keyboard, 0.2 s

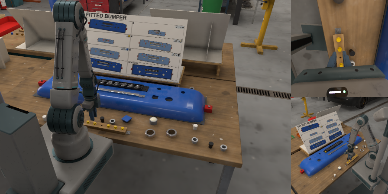R -275 820 990, 0 100 0, 26 0 96, 20. Base. Camera 890, 0 57 82, 100 0 0

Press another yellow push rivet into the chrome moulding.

> f3
